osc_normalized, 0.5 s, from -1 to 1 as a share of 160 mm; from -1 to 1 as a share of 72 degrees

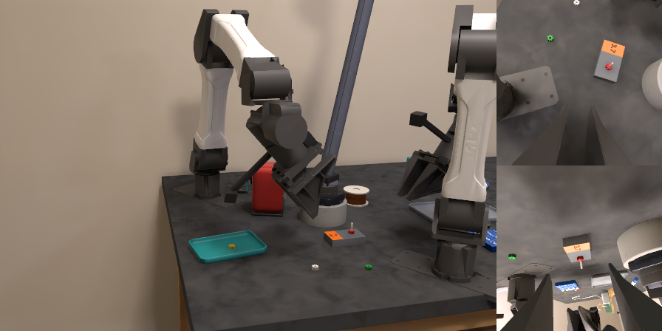R 141 48 79, -56 34 -76, -52 -85 0, 60. L 3 183 104, 53 -24 -81, -44 -90 -2, 22. Camera 841 527 392, -72 -64 -27, -66 75 1

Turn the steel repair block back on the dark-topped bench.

done
